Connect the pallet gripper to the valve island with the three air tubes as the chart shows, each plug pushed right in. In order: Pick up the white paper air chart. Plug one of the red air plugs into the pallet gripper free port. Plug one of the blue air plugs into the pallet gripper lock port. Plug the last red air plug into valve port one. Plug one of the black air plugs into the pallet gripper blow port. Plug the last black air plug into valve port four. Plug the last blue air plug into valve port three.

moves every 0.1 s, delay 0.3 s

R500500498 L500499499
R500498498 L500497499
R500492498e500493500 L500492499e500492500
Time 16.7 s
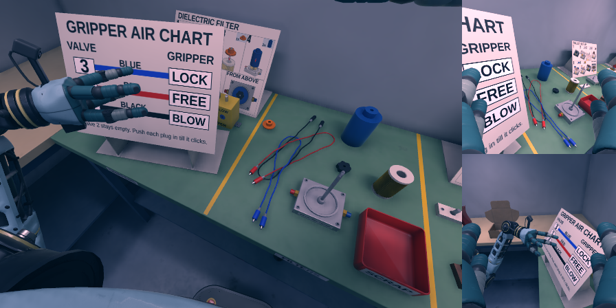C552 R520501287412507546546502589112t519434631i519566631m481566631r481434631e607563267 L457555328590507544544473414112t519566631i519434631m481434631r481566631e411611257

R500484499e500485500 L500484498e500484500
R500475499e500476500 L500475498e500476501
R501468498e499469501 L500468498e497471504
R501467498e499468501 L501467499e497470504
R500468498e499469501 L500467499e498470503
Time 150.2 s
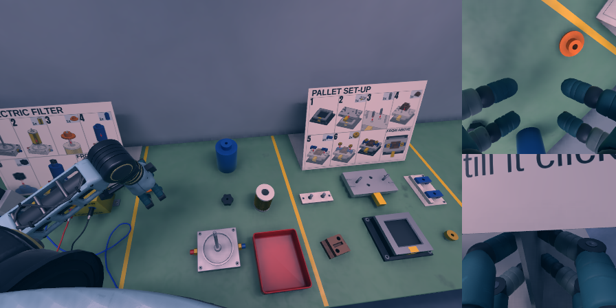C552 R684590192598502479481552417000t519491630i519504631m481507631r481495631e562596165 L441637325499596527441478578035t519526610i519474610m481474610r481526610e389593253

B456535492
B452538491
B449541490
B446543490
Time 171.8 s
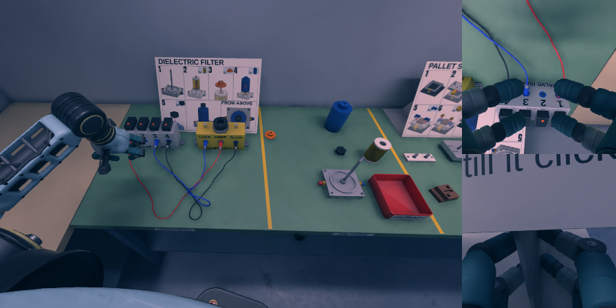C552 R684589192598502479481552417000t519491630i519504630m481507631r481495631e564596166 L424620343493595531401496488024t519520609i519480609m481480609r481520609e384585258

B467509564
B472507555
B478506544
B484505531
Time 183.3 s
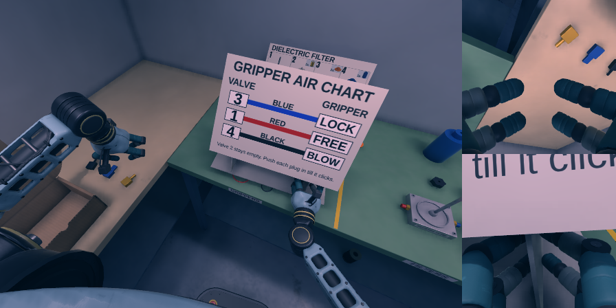C552 R566651341531507595594512468005t519488630i519509631m481511631r481490631e574619222 L424620343493595531401496488024t519520609i519480609m481480609r481520609e387585263

R500499499499500499500
R500499499499501498500t500492500i500508500m500508500r500492500
R500499499499501497500t500492500i500507500m500508500r500493500
R500498499498501496500i500506500r500494500
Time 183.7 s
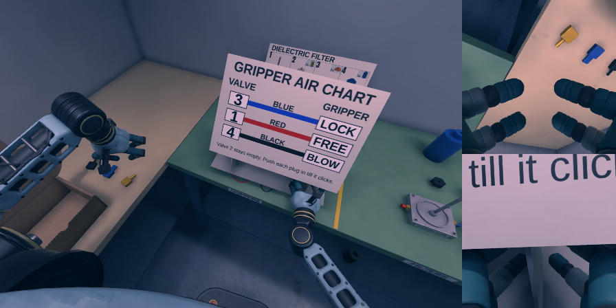C552 R566651341531507595594512468023t519480631i519520631m481519631r481480631e574619222 L424620343493595531401496488024t519520609i519480609m481480609r481520609e387585263

R500498498498501495500m500504500
R499497495498502495500
R497497489
R495497482
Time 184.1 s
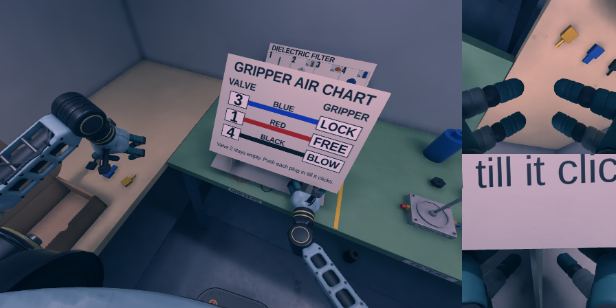C552 R566651341532508594594509468040t519472631i519527631m481528631r481472631e573619222 L424620343493595531401496488024t519520609i519480609m481480609r481520609e387585263

R492498474500500499500
R489497467500500499500
R486497460
R486496456
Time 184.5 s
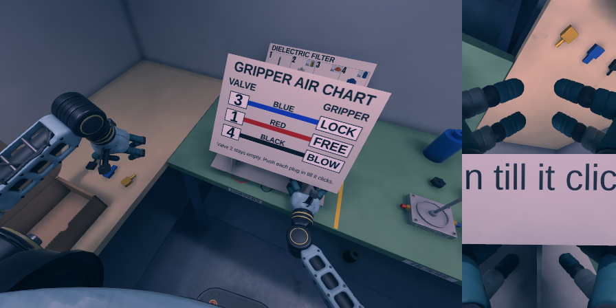C552 R565650340534508594594504466044t519470631i519530631m481530631r481470631e572620220 L424620343493595531401496488024t519520609i519480609m481480609r481520609e387585263

R489491453499500500500e506493463
R493486451498501499500e509490460
R497479450497501499500
R500475449497501499500
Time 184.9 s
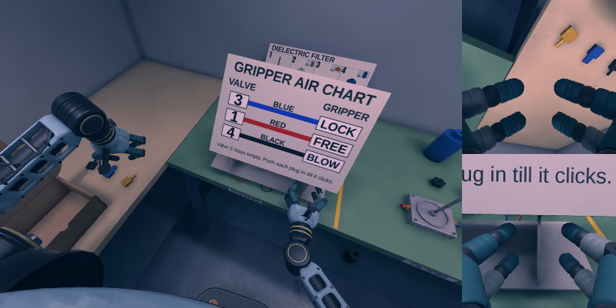C552 R561649328534509594594503466044t519470631i519530631m481530631r481470631e572619210 L424620343493595531401496488024t519520609i519480609m481480609r481520609e387585263

R502472450496501499500
R503473454497501499500
R503478463497501499500
R503484474
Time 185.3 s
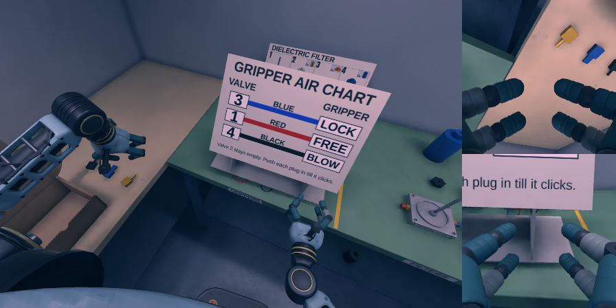C552 R559645315534511593594502465044t519470631i519530631m481530631r481470631e575615197 L424620343493595531401496488024t519520609i519480609m481480609r481520609e387585263

R503491485
R502495493
hold
hold
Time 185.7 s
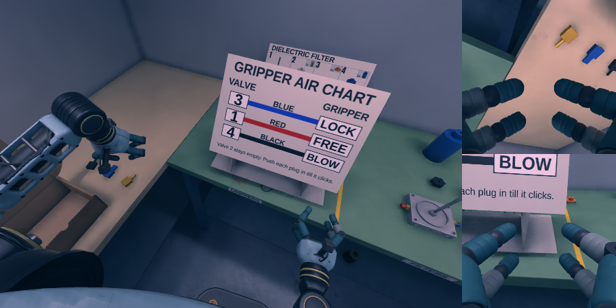C552 R560637300535515593594499465044t519470631i519530631m481530631r481470631e579609186 L424620343493595531401496488024t519520609i519480609m481480609r481520609e387585264

hold
hold
hold
hold
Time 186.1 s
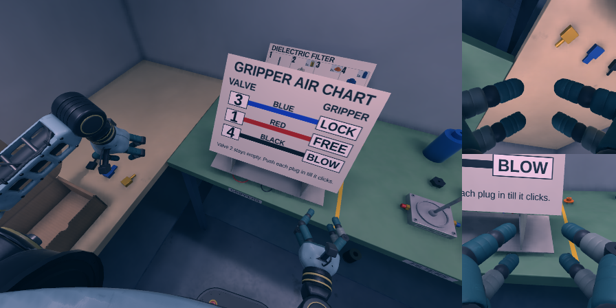C552 R560635299535515592594499465044t519470631i519530631m481530631r481470631e580608184 L424620343493595531401496488024t519520609i519480609m481480609r481520609e387585264

hold
hold
hold
hold
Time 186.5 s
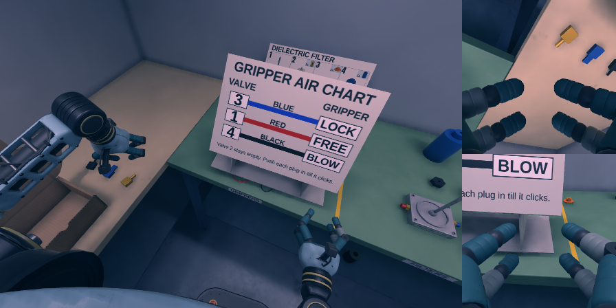C552 R560635299535515592593499464044t519470631i519530631m481530631r481470631e580608184 L424620343493595531401496488024t519520609i519480609m481480609r481520609e387585264

hold
hold
hold
hold
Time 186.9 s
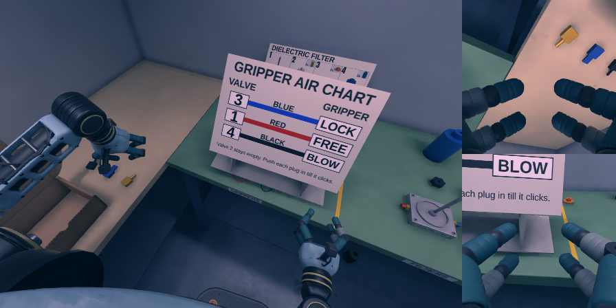C552 R560635299535515592593499464044t519470631i519530631m481530631r481470631e580608184 L424620343493595531401496488024t519520609i519480609m481480609r481520609e387585264

done
